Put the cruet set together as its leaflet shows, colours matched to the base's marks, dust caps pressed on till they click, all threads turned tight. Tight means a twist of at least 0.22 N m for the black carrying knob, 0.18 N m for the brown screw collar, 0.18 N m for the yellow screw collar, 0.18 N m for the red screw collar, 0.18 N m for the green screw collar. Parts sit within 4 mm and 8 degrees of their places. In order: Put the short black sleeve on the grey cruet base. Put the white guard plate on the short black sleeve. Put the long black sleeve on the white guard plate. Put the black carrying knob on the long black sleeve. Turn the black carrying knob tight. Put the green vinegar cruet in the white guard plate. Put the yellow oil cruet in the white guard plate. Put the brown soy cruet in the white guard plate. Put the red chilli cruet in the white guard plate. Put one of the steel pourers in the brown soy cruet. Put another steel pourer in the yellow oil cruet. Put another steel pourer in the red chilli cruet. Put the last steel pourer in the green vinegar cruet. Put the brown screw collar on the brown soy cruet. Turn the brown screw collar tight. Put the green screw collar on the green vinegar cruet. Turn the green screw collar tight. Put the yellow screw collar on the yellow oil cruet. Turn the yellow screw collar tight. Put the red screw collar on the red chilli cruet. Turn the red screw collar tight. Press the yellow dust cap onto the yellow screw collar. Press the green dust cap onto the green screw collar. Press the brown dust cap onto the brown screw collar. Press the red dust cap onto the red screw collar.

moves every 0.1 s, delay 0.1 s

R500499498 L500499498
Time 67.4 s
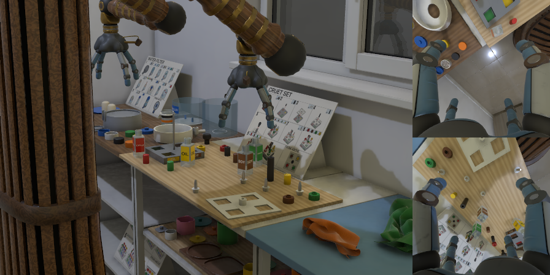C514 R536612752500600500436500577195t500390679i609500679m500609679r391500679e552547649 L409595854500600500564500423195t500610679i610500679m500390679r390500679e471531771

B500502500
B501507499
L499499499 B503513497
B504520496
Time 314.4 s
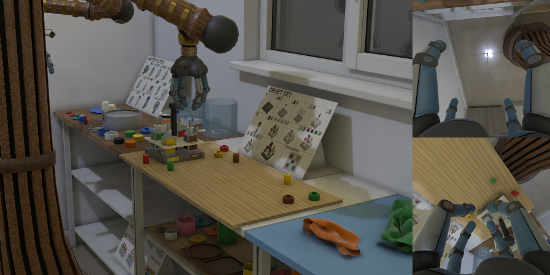C514 R488611798500600500448500586046t500467678i533500679m500533678r466500679e511538696 L308595920500600500595500468195t500610679i610500679m500390679r390500679e411532912

R533515459e484500458
R533515459e483499461
R533515459499499500500e486494466
R533515460e488491470
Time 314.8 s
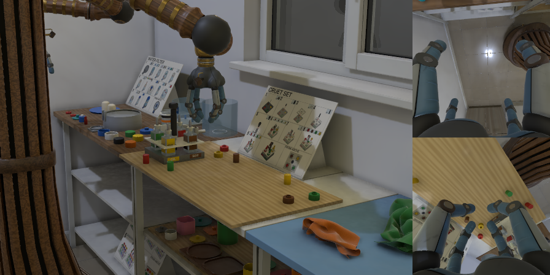C514 R501618783500600501447499585046t500467678i533500679m500533678r466500679e504536676 L308595920500600500595500468195t500610679i610500679m500390679r390500679e411532912

R533515460
R533515459
R533515459500499499500
R533515460
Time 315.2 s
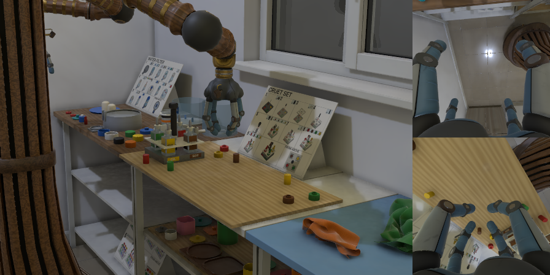C514 R518626763499600500446500584046t500467678i533500679m500533678r466500679e498532663 L308595920500600500595500468195t500610679i610500679m500390679r390500679e411532912

R533514460
R532514460
R532515460500499500500
R533515460e495495491
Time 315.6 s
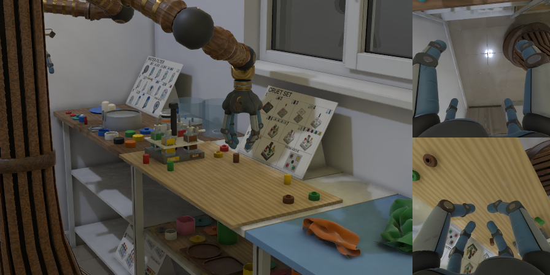C514 R533633745500600500445500584046t500467678i533500679m500533678r466500679e492530654 L308595920500600500595500468195t500610679i610500679m500390679r390500679e411532912

R533515460e496496493
R533515460500500499500e497499496
R532515460e498501498
R532516461500499499500e499503501
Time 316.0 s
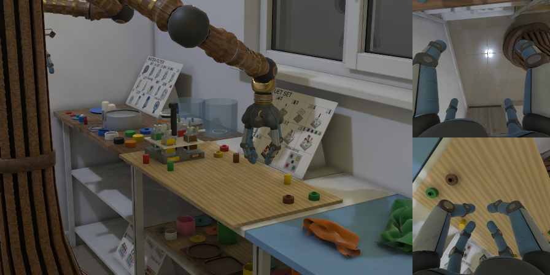C514 R548640727499600500444499583046t500467678i533500679m500533678r466500679e490529651 L308595920500600500595500468195t500610679i610500679m500390679r390500679e411532912

R531517462e501505504
R528519465
R523521471
R514519483
